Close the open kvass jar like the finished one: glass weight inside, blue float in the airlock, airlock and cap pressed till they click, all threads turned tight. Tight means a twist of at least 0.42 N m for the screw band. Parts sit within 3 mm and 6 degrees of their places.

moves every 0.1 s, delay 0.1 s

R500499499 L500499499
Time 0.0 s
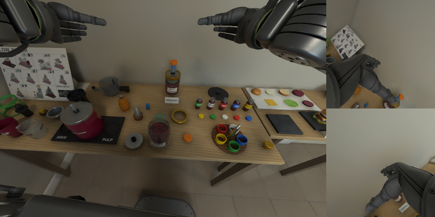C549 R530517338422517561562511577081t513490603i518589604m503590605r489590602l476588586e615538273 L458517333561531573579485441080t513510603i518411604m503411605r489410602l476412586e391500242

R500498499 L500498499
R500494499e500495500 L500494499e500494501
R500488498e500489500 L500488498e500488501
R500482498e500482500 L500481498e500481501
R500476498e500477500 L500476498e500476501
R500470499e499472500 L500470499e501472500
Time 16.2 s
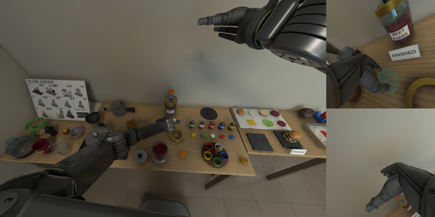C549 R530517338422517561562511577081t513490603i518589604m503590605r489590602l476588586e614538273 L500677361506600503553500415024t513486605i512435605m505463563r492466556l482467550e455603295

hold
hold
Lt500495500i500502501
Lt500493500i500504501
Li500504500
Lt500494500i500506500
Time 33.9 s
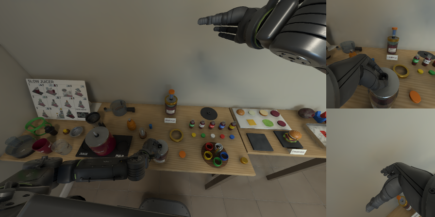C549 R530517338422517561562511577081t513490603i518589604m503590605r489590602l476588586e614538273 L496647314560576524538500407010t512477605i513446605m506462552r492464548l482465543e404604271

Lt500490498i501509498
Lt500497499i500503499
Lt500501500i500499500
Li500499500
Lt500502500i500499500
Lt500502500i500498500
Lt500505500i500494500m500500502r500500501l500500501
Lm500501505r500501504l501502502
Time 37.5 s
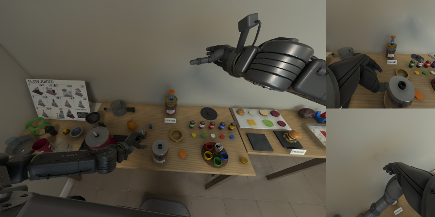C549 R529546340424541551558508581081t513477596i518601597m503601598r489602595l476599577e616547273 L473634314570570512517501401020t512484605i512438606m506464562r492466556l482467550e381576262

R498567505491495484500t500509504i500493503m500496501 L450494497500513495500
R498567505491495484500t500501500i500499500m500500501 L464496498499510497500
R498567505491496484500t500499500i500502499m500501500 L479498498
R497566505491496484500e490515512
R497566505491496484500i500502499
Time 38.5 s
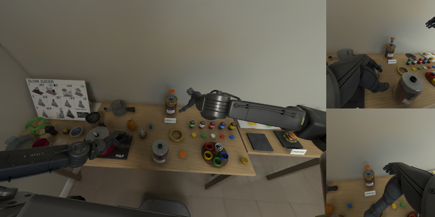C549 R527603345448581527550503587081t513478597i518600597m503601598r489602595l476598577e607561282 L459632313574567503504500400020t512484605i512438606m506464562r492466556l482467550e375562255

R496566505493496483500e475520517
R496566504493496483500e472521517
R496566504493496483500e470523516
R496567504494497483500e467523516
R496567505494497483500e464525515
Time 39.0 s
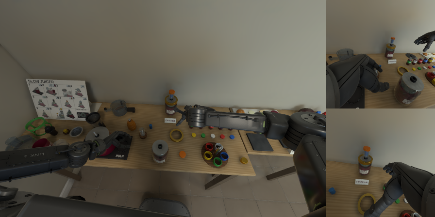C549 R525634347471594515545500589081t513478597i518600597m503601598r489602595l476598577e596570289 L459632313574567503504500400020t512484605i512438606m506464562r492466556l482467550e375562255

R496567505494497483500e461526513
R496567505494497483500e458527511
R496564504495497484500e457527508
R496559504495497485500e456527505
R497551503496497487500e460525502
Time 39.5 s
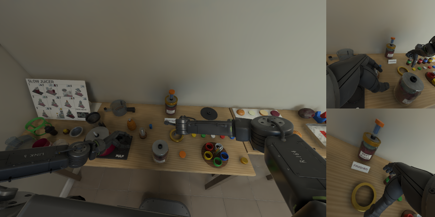C549 R524659349491599507541498591081t513478597i518600597m503601598r489602595l476598577e579581293 L459632313574567503504500400020t512484605i512438606m506464562r492466556l482467550e376562255

R497542502497498489500e464521500
R499529501498499492500
R500516500
hold
hold
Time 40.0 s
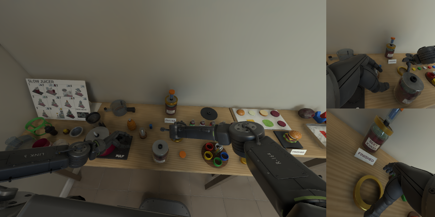C549 R524671350502600503539497592081t513478597i518600597m503601598r489602595l476598577e569587293 L459632313574567503504500400020t512484605i512438606m506464562r492466556l482467550e376562255

hold
hold
R500499499
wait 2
R501499498
L502499498
hold
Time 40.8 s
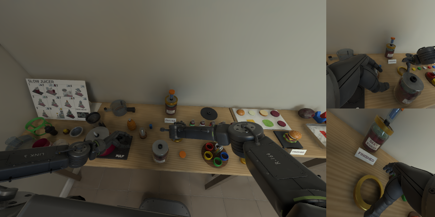C549 R524671350502600503539497592081t513478597i518600597m503601598r489602595l476598577e569587293 L459632313574567503504500400020t512484605i512438606m506464562r492466556l482467550e376562255

R501499499
hold
hold
R501505499 L500500499
R501511499
R501517498
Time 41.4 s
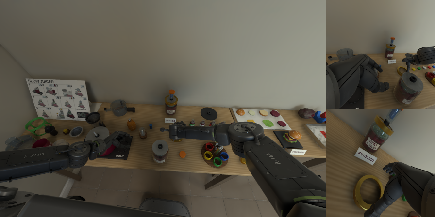C549 R524672350502600503539497592081t513478597i518600597m503601598r489602595l476598577e568588292 L459632313574567503504500400020t512484605i512438606m506464562r492466556l482467550e376562255

R501520498
R500519498
R501518498
R501515499
R501512499
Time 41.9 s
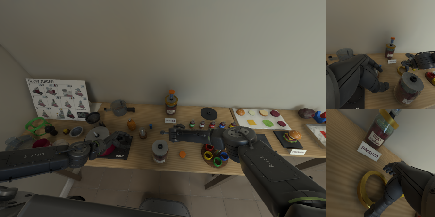C549 R524681349502600503539497592081t513478597i518600597m503601598r489602595l476598577e564593290 L459632313574567503504500400020t512484605i512438606m506464562r492466556l482467550e376562255

R501507499
hold
hold
hold
hold
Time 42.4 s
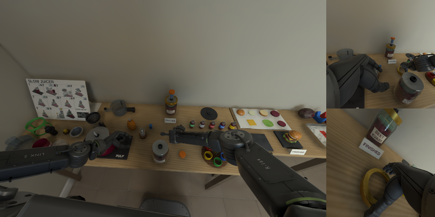C549 R524683349502600503539497592081t513478597i518600597m503601598r489602595l476598577e563594289 L459632313574567503504500400020t512484605i512438606m506464562r492466556l482467550e376562255

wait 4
Rt500505503i500496503m500495503r500494504l500496504
hold
Ri500495503m500495503r500494504l500495504
Rt500502501i500494503m500495503r500494503l500496503
Ri500495503m500496503r500494503l500496503
Rt500502501i500496503m500495503r500494502l500496503
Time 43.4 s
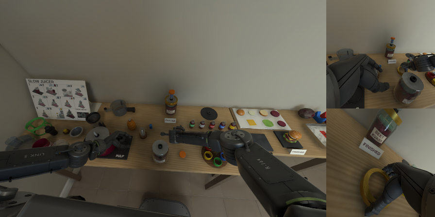C549 R524683349502600503539496592081t513483600i518593602m503594603r490592601l476592583e563594290 L459632313574567503504500400020t512484605i512438606m506464562r492466556l482467550e376562255

Rt500503502i500495503m500495502r500495501l500495503
Rt500501500i500499500m500494501r500495500l500495503
R501500499t500499499m500495500r500495500
Rm500494500r500495500l500499501
Rt500513505i500493503m500499501r500498500l500497502
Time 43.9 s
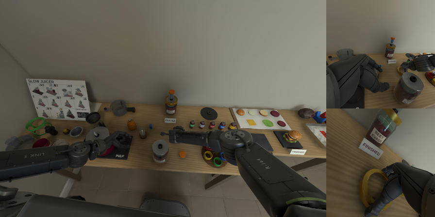C549 R524682350502600503539496592081t512481599i518592603m503587605r490584602l476586587e563594290 L459632313574567503504500400020t512484605i512438606m506464562r492466556l482467550e376562255

Rt500514505
Ri500495502
Ri500494502m500497500r500498501
R501496499i500491503m500495500r500496501
R501488499500499500500t499511503i500490504r500496501e507491505
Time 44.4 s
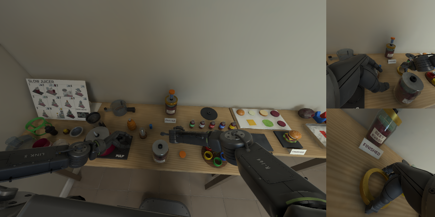C549 R524682349501600503539497592081t513486602i518593603m503590605r489585602l476583588e564594290 L459632313574567503504500400020t512484605i512438606m506464562r492466556l482467550e376562255

R501479498500495500500e515484508
R501471496500490500500t498513503i500488504m500493501
R499466492500484500500
R499462488500480500500t498516504i499488504
R498460484500477500500t498517504i499487504m500493501e534469505
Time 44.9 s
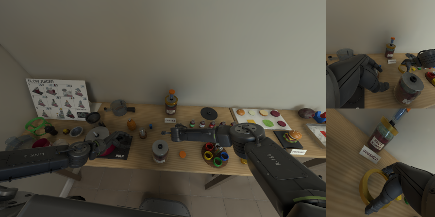C549 R524671347501600504524496597081t513485602i518592603m503589605r489585602l476583588e573585293 L459632313574567503504500400020t512484605i512438606m506464562r492466556l482467550e376562255

R497459482500476500500t498519504r501496501e533467504
R496459481500475500500e530466503
R496459480500475500500t499521504i500486504m501492501e529466501
R495459479499475501500t499522504i500484504m501491501e526466500
R496460478499475500500e526465498
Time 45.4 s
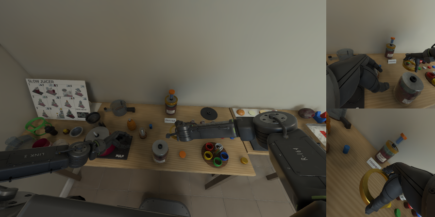C549 R522655340500600504490496599081t513487602i518592603m504590605r490585602l476583588e586572294 L459632313574567503504500400020t512484605i512438606m506464562r492466556l482467550e376562255

R495460478499475500500t499523504i499483505m500489501r500495501e522464498
R495460478500475500500t499524504i499482505m500488501e520464497
R494460477500475500500t499526504i499481505r500494501e519462496
R494460477500475500500e515462496
R494461477499475500500t499528504i499480505e513460496
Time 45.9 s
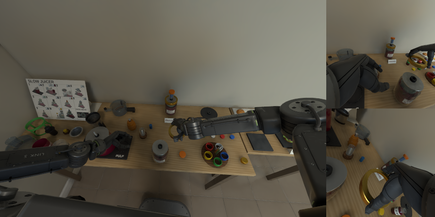C549 R520638331499600504456496590081t513486602i518591603m503589605r489585602l476583588e594558292 L459632313574567503504500400020t512484605i512438606m506464562r492466556l482467550e375562255

R494461477499475500500t498530504i499480505m500487501r501494501e510459495
R494461477499475500500e506457495
R493461477499474501500e504453494
R493461477499475500500e499449494
R493461477500475500500e492445494
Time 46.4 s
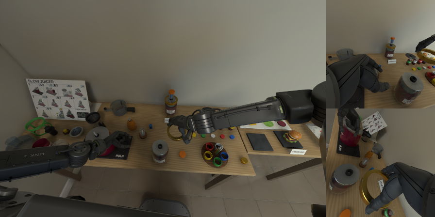C549 R517622322498600503427496568081t512486602i518591603m503589605r489585602l476583588e597540290 L459632313574567503504500400020t512484605i512438606m506464562r492466556l482467550e375562255

R492461476500475500500e484440493
R492461476500475500500
R491462476499475500500
R491462477500475500500
R490464479500477501500e451432481
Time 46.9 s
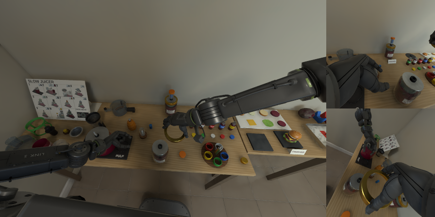C549 R513607313497600502408496538081t512486602i518591603m503589605r489585602l476583588e588513286 L459632313574567503504500400020t512484605i512438606m506464562r492466556l482467550e375562255

R492469482500481500500e462450481
R495475482499483499500
R496478483499484499500
R493475482499482499500t499529504i499480505m501487501 L502499499
R487473481499479500500
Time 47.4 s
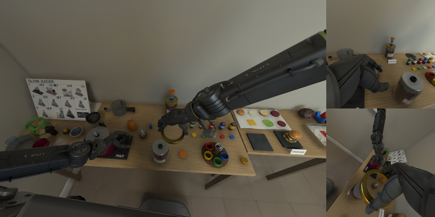C549 R510596306496600501401496513081t512486602i518591603m503589606r489585602l476583588e576497278 L459632313574567503504500400020t512484605i512438606m506464562r492466556l482467550e376562255

R481482484500477500500e480490497
R476496489500476500500e484506513
R479515498500475500500e489525529
R485529507499475500500e492538537
R491537512499475500500e494547539
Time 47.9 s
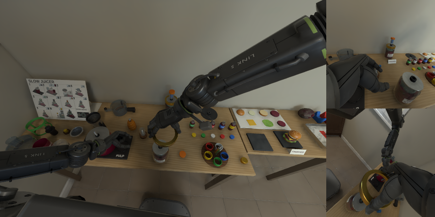C549 R502596303497600500402497479081t512486602i518591603m503589606r489585602l476583588e570500284 L460632313574567503504500400020t512484605i512438606m506464562r492466556l482467550e376562255

R494540514500476501500e495551537
R495541513501476501500e496553534
R496542512501476500500e495556531
R497542511501475500500e494558527
R498543511500475500500e493558522
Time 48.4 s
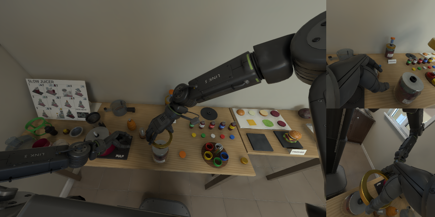C549 R499614309497600498418497443081t512486602i518591603m503589606r489585602l476583588e568522297 L459632313574567503504500400020t512484605i512438606m506464562r492466556l482467550e376562255

R499543511500476500500e492559518
R499543510500476500500t499528504i498480505m501487501e491561514
R500543508501476500500e489559510
R500543507501476500500e485559507 Le500500501
R500540505501477500500e482554503
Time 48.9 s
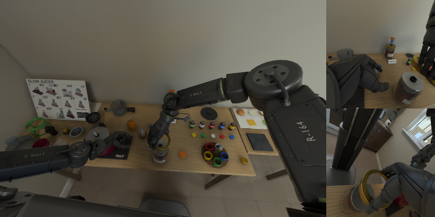C549 R498631313498600497440496420081t512486602i518591603m503589606r489585602l476583588e563547303 L459632313574567503504500400020t512484605i512438606m506464562r492466556l482467550e376562255

R500536503501480500500e483548500
R500530501501483500500e484539498
R501524500501487500500
R501515500500491500500
R501507499
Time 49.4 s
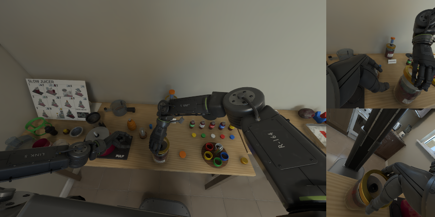C549 R498643314499600497460496408081t512486602i518591603m503589606r489585602l476583588e557562303 L460632313574567503504500400020t512484605i512438606m506464562r492466556l482467550e376562255

hold
R501500499501500500500
hold
Rt499527504i498479505r501493501
hold
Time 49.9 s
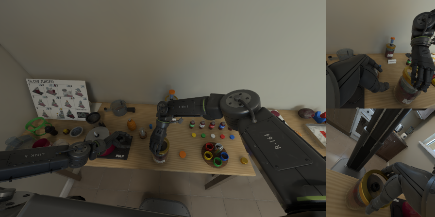C549 R498644314499600497461497408081t512486602i518591603m503589606r489585603l476583588e557563303 L460632313574567503504500400020t512484605i512438606m506464562r492466556l482467550e376562255

R500500498499500498500
R499501497497500495500e490510499
R498503497496500493500
R499504498e492515497
R500505499e496514497
R501506499e499513497
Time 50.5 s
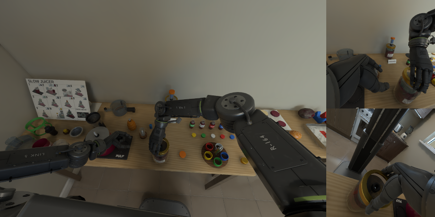C549 R498645314505600493461496408081t512486602i518591604m503589606r489585603l476583588e554567302 L460632313574567503504500400020t512484605i512438606m506464562r492466556l482467550e376562255

R502506499e500511497
R501505498e500511497
R501505498e500511497
R501505499e499511497
R501506499e499510497
